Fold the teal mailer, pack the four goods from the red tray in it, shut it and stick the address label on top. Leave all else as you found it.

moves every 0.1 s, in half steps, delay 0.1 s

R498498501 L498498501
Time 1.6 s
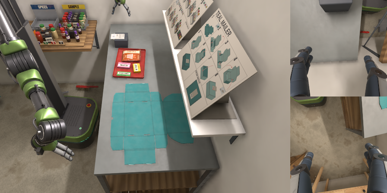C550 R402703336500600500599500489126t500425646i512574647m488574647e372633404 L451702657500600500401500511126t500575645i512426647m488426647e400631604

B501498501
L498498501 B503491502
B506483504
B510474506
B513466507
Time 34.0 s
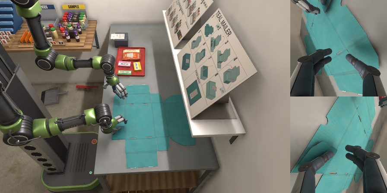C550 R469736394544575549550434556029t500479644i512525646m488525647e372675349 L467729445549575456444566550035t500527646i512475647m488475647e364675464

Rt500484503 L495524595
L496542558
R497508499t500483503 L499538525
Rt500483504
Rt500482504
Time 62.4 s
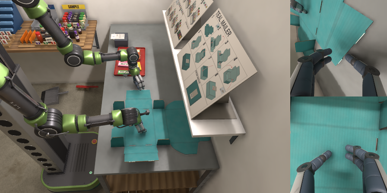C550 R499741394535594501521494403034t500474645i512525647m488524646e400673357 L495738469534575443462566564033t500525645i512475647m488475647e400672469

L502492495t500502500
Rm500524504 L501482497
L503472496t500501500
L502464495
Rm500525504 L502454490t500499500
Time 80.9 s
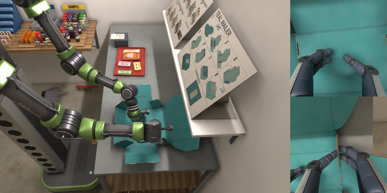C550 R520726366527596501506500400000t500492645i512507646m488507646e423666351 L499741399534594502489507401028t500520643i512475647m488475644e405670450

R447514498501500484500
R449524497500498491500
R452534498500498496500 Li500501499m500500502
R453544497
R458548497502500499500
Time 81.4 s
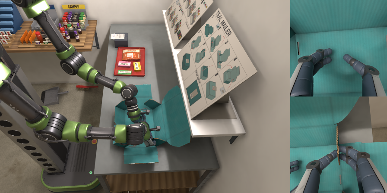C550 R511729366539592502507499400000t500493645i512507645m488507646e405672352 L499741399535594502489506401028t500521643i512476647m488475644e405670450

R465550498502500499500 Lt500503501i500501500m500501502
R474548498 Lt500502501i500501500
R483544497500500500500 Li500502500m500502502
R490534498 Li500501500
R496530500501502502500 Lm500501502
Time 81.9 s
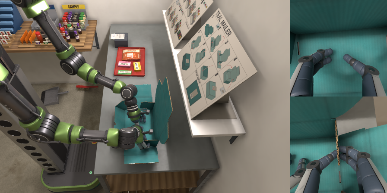C550 R504735365542591503506500400000t500493644i512507645m488508647e398674352 L499741399535594502489506401027t500521643i512477646m488475644e405670450

R499522507513512503500
R503518514524524503500 Lt500503501i500499500
R504514521532530501500 Lm500500502
R506512520531530500500
R505512513521522501500i500489496m500486493 Li500499500
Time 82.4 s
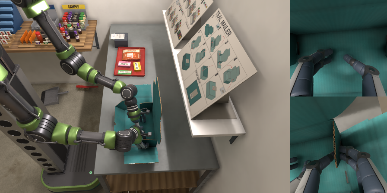C550 R503737368543590509493514401000t500493644i512507645m488508647e395674352 L499741399535594502489506401028t500521643i512477646m488475644e405670450

hold
Lt500502501i500501500m500501502
hold
Lt500501501i500502500m500502502
L503502501500500500500
hold
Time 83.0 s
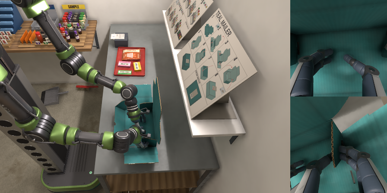C550 R503737369544589512486520403000t500492645i512507645m488508647e392675352 L499741399535594502489506401027t500521643i512478646m488475644e405670450

Ri500490497
hold
L500504500
hold
L500500500500500500500
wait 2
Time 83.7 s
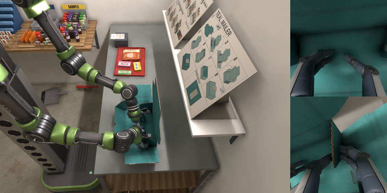C550 R504737369544589512486520403000t500492645i512507645m488508647e392675352 L499741398534594503489507401028t500522644i512478646m488476646e405670450

Ri500491498m500485492
L498500501500500500500
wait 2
L500500500
hold
R500512500t500524486i500484494m500479488 Lt500501500i500499500
R497516499501500502500t500526484i500482492m500477486 Lt500504501i500497500m500498500
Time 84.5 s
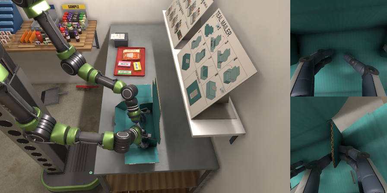C550 R504737369544589512486520403000t500492645i512507645m488508646e392675352 L499741398534594503490507401027t500522644i512478646m488476646e405670450

R496518500m500476486 L494488510499502498500t500506501i500494500m500496500
R496518500 L484470522t500506501m500495501
R496520500t500526484 L474448529501506497500
L469432527505512497500
Ri500480490m500479489 L457432513513534491500
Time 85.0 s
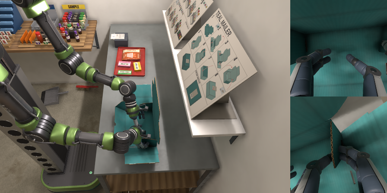C550 R504738369545589512486520403000t500493644i512506645m488507646e392675352 L496735401535594502487507401039t500528645i512473646m488472647e401671452

L439446495526562485500t500501500
L423464481536584477500
R496518500502500504500 L417472475539594475500
L419476474539596475500
L419478474539596475500
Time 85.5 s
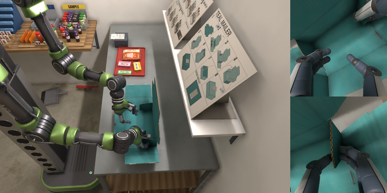C550 R504738369545589512486521403000t500493644i512506644m488507646e392675352 L482724400549587499443532424040t500529645i512473646m488472647e391674455

L420480476541596475500
L420480476541596475500
L421486473541596475500
L421500469539596475500
L435528461534582478500
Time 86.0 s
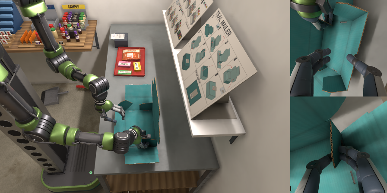C550 R504738369545589512486521403000t500493644i512506644m488507646e392675352 L464720393560578484420560493040t500529645i512473646m488472647e381675459

L458562454525562483500
L495570460515538490500
L530552471507520496500
L545520483
L543494492
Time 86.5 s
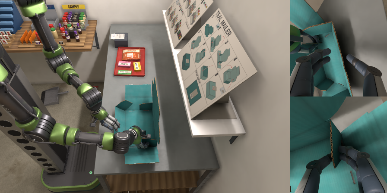C550 R504738369545589512486521403000t500493644i512506644m488507646e392675352 L461730385560575473431566531040t500529645i512473646m488472647e380675459

L534478496500500500500
L535474498
L538476496
L542480494
R494520501501500497500 L540488495t500498500
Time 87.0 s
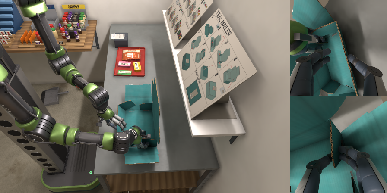C550 R504738369545589512486521403000t500493644i512506644m488507646e392675352 L469726384559576472431566532042t500531645i512473646m488472647e385674454

R492520502502500486500 L540492495
R491522500502500472500 L534496496t500497500
R489522501502500465500 L528498497t500496500
R489522501504500460500 L521500496
R489524501503498458500 L516502496
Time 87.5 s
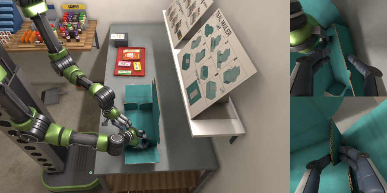C550 R503738369560579513489524403000t500492645i512506645m488507645e386675353 L476725383559576473431565532042t500531646i512473646m488472647e390673450

R490524498502500461500 L512502496t500496500
R490524498502500465500 Lt500495500
R491522500502500474500 Li500499501
R491520500502500481500
L489484505496496500500t500495499
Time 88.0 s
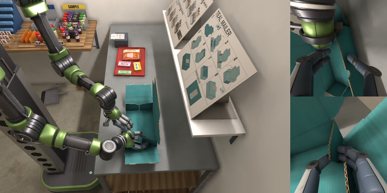C550 R503738369578560514497527404000t500490645i512504645m488505644e381675353 L477725383559576473431565532041t500530646i512472646m488472647e392673449

L469456518489490505500
L465438550474474511500
L481434586458458519500t500501500
L514442619440444524500t500503501
L540450639429434527500
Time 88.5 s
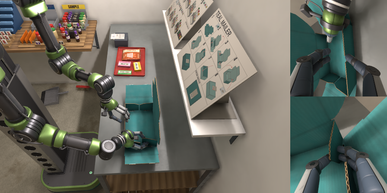C550 R503738369579560513496526404000t500490645i512504645m488505644e380675353 L473715393558576470422563507037t500526645i512472647m488472647e386674456

L554460650424430528500t500502500
R494520501 L556466653424428528500
L549476657433434523500
L537486661442440518500
L528498665454448515500
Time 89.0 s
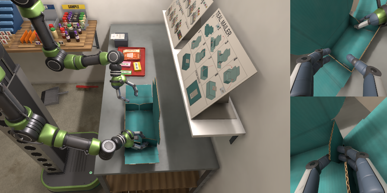C550 R503738369579560513496526404000t500490645i512504645m488505644e380675353 L484707426561568460427531439040t500529645i512472647m488472647e378675463

L519508665460452514500
L518512666464456514500
L517516664467456515500
L523534641463460524500
L530564602455466539500
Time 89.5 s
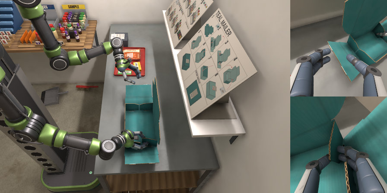C550 R503738369579560513496526404000t500490645i512504645m488505644e380675353 L489708463568564463452500412040t500529645i512472647m488472647e380675465

L537590551449476551500
L539606507449484558500
L531586486461492547500
L517550485478496527500
hold
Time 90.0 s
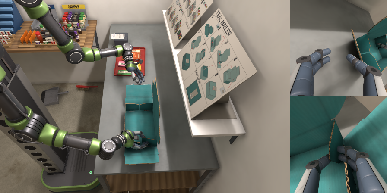C550 R503738369579560513496526404000t500490645i512504645m488505644e380675353 L496727471550569448473455415040t500529645i512472647m488472647e398672475

hold
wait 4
L499498498
hold
hold
hold
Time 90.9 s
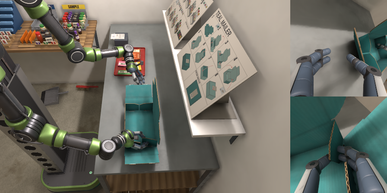C550 R503738369579560513496526404000t500490645i512504645m488505644e380675353 L496728471549570447475454415040t500529645i512472647m488472647e401671476

R494518501504498494500 L502498486
R496516500 L504492469501500502500
R496512500503500492500 L508462437505498502500
R497510499502500490500 L511432407513494503500
R499508498 L513422381516490501500t500501500
L512432366518488500500
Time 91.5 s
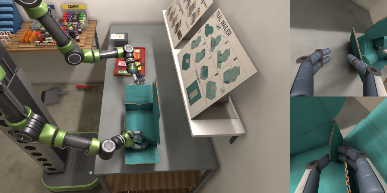C550 R503738369580559513496526404000t500490645i512504645m488505644e379675353 L497723462549572450476456413040t500529645i512472647m488472647e397673472

L513458363518488500500
L514482369518488500500
R498510501 L513500390517488503500
R496512502502498495500 L514512414517488507500
R494516501503498496500 L510526441514490506500
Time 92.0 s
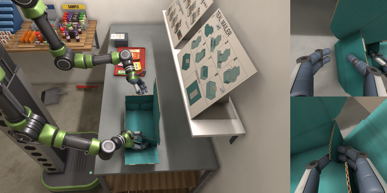C550 R503738369580559513496526404000t500491645i512505645m488505644e380675353 L500714434551579466485469406039t500528645i512472647m488472647e388674464

R492520502 L506538463511492503500t500505502
R490520503505496497500 L500546482t500506502
L499552494504498500500t500507502
L495558491505498497500
L493562486510496493500
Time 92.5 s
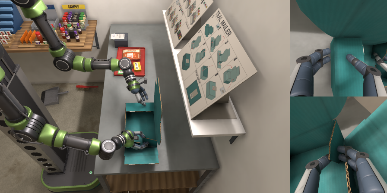C550 R503738369580559513496527404000t500490645i512505645m488505644e380675353 L502721426551582475491476403040t500529646i512472647m488472647e389674462

L495562482520488487500
L502560486530480485500t500501500
L505554488537476488500
L507544492536476491500t500499500
L504532495529480494500t500497500
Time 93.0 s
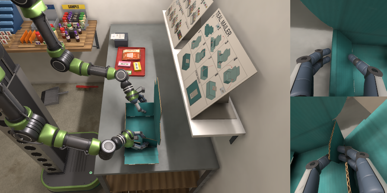C550 R503738369580559513496527404000t500490645i512505645m488505644e380675353 L502733423559580493500492400044t500533646i512472647m488472647e386675461

R491520500503496496500 L504518498519486497500
L502510499t500496500
Lt500497499
Lt500497499
Lt500497499
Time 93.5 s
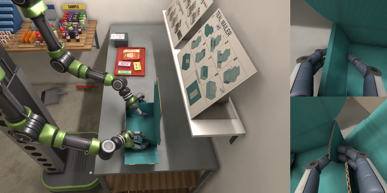C550 R503738369580559512496526404000t500490645i512505645m488505644e380675353 L503738423561579510510505401041t500530646i512472647m488472647e387675460

hold
L500500500503500501500t500499500i500505500m500505500
L501502497508498503500t500500501i500506500
L502504495512496505500t500501500m500506500
L501504497512494505500t500495499i500504499m500504499
L501502502512492505500t500484495i500512496m500511496
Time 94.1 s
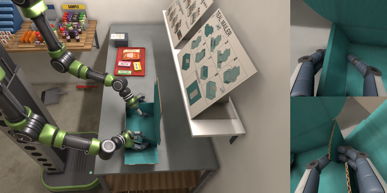C550 R503738369580559512496526404000t500490645i512505645m488505644e380675353 L503738423560579513510509401039t500530646i512474647m488474647e388674459

L501502502509494504500t500474491i500520493m500519493
L501502502506496504500t500474489i500521492m500521492
L499500498501500502500t500480492i500523492m500522492
L498498496496504500500t500490497i500523492m500522492
L497496495490508498500i500522492m500521493
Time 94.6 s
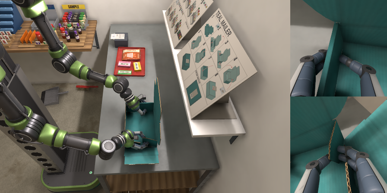C550 R503738369580559513496526404000t500490645i512505645m488505644e380675353 L503739425557580520514515402007t500507638i512483644m488483644e389674458

L497496495488508499500t500494499i500520492m500519493
L499498494491506500500
L498498492494504501500m500519492
hold
hold
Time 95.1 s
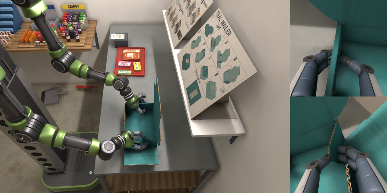C550 R503738369581558513496527404000t500490646i512505645m488505644e380675353 L503738425558581513510509401004t500507640i512487645m488487645e388674459

hold
L499498494490508498500i500520491m500519491
L496496497481514498500t500494498
L496496500471520497500
L495496503469524496500
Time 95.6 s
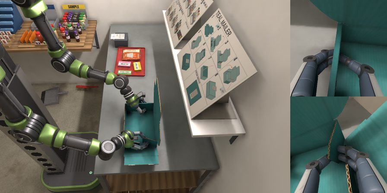C550 R503738368581558513496527404000t500490646i512505645m488505644e380675353 L502738425558581507506505400004t500508640i512487645m488487645e387675460

L496496505468526494500t500492496
L496496506467526492500t500491496i500518492m500517492
R492520502 L496496506468524490500t500487495i500519492m500518492
L498496505471522488500t500485494
Lt500484493
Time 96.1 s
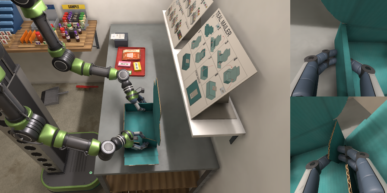C550 R503738368581558513497527404000t500490646i512505645m488505644e380675353 L502738426560577478488481402005t500512642i512490644m488490644e388675462

L500496500490508494500t500482491m500516493
L499496498
L499496498497502499500
hold
hold
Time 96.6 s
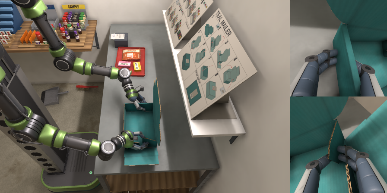C550 R503738368581558513497527404000t500490646i512505645m488505644e380675353 L501738426561573469482474405005t500513643i512490645m488491644e389674463

L499500498498500496500t500483492i500516492m500514494
L498500496497500495500t500485494i500514494m500512496
L498502496492506493500t500487495i500513495m500511496
L499504498485512492500t500489496i500512495m500510497
L500508500487512491500t500490496i500512495m500510496
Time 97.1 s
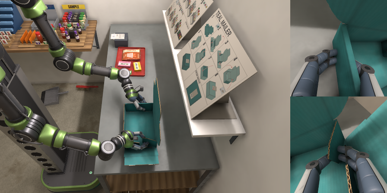C550 R503738368581557513497527404000t500490646i512505645m488505644e380675353 L501738426562571467481473406006t500513644i512489645m488490644e389674463

L500514500t500491497
L500518500494506492500t500492497m500510497
L500520500495508491500i500513495
Lt500490496i500510497m500509498
L498520501
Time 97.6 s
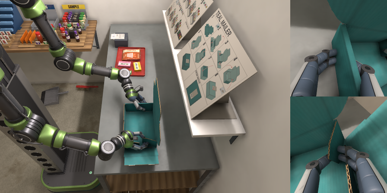C550 R503738368581557513497527404000t500490646i512505645m488505644e380675353 L501738426563569465479471407007t500513644i512489645m488489644e390674463

hold
hold
L498524501493508490500t500491496
L498528501
L498528501495508489500
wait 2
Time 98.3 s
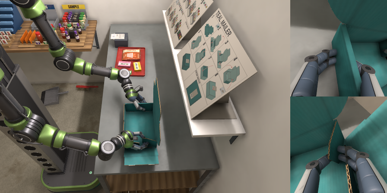C550 R503738368581557513497527404000t500490646i512505645m488505644e380675353 L501738426564568465480471406007t500513643i512488646m488489644e390674463

hold
L498532501495510489500
L497534499
hold
L497534499495510489500
hold
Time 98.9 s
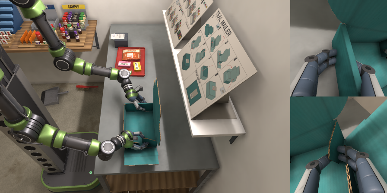C550 R503738368581557513497527404000t500490646i512505645m488505644e380675353 L502738426564568465480471406007t500513643i512489645m488489644e390674463

hold
L498538501495510489500
L498540501494510488500
hold
L496542500
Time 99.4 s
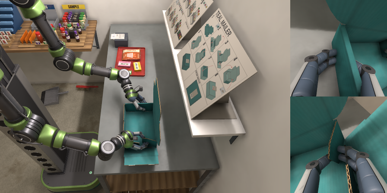C550 R503738368581557513497527404000t500490646i512505645m488505644e380675353 L502738426566567466478473406007t500513643i512488646m488489644e390674463

hold
hold
L494546501
L494548501491508491500
hold
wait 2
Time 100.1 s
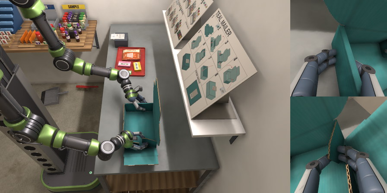C550 R503738368581557513496527404000t500490646i512505645m488505644e380675353 L502738426567565466477474406008t500513642i512488646m488488645e390674463

L492544502489508497500t500488495i500513495m500511496
L492538502487510497500t500480490i500520491m500518493
L493536504486512498500t500479489i500521490m500519492
L493532504484516495500t500479489m500520492
L493530504481520494500
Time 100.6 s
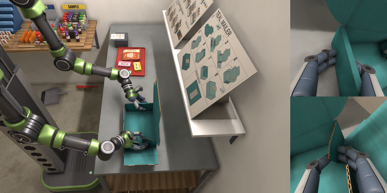C550 R503738368581557513496527404000t500490646i512505645m488505644e380675353 L502738426566566464477472407007t500512642i512488646m488488645e390674463

L496528505480522492500
L496528505478524493500
L496528505478524493500
L494530505
L494532505
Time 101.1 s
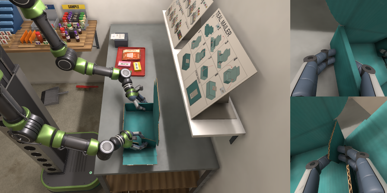C550 R502738368581557512496526404000t500490646i512505645m488505644e379675353 L502737426565564458473468409009t500511641i512486646m488485645e392674464

hold
hold
R506504504500500500500 L506506504498500501500
hold
hold
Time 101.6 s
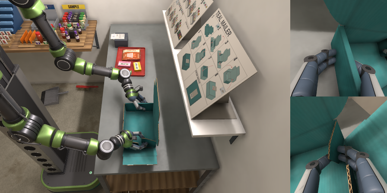C550 R502738368581558510494526404000t500490646i512505645m488505644e379675353 L503737426565567464477472407007t500511642i512488646m488488645e391674463

hold
L496504500i500519491
hold
hold
hold
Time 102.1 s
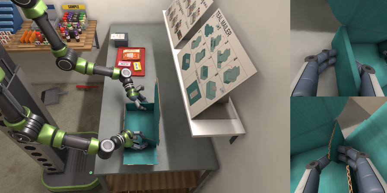C550 R503738369581558511494526404000t500490646i512505645m488505644e378675353 L503737427564566461476469408007t500512642i512488646m488488646e392674463

R498510501502498499500 L496506500
R498514501504498500500
R496518500
R496520500506498499500
hold
hold
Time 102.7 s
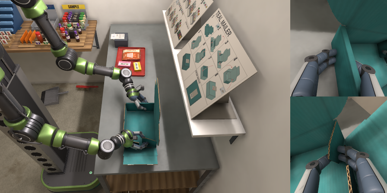C550 R503738369581558511494527404000t500490646i512505645m488505644e379675353 L503737427564566461476469408007t500512642i512488646m488488646e392674463

hold
Lt500497499i500499499m500499499
Lt500501500i500490500m500493500
Lt500499500i500491499m500490500
Lt500499500i500490498m500491500
Li500497500m500496501
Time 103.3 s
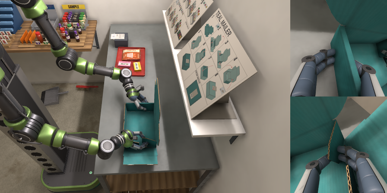C550 R503738368581558511493527404000t500490646i512505645m488505644e379675353 L503737426564565460475469408014t500513642i512482646m488482645e392674463

Li500502501m500503501
Li500505501m500506500
hold
Li500503500m500504499
Lm500504499
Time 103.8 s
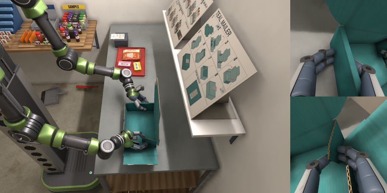C550 R503738368581558511494527404000t500490646i512505645m488505644e379675353 L503737426564565459474468409014t500513642i512482646m488482646e393674463

Lm500506499
Lm500507499
Lm500508498
L495508503501502497500m500509498
L495508503504502495500m500509497
L495506503507502496500
L495510503507502496500
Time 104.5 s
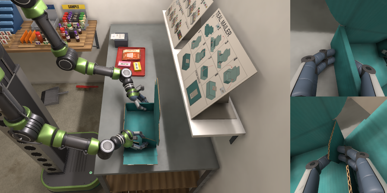C550 R503738368581558511494527404000t500490646i512505645m488505644e379675353 L503737426565565461474470408013t500513643i512483646m488485646e392674463

L495512503
L496516500
L496518500
hold
hold
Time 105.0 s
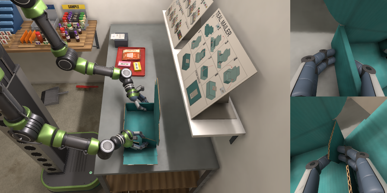C550 R503738368581558511494527404000t500490646i512505645m488505644e379675353 L504738426564567462474472407012t500514643i512483646m488486646e392674463

Lm500497500
Lm500495500
Lm500494499
hold
L496512505504502494500m500501500
L496510505506502495500
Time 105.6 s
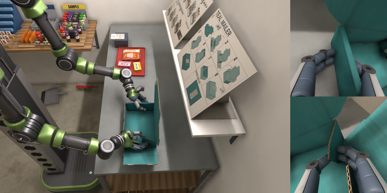C550 R503738368581558511493527404000t500490646i512505645m488505644e379675353 L503738426564567462474472407015t500513643i512483646m488481645e393674463

L496510505m500504501
hold
hold
R502500499500500500500 L502500499500500500500
hold
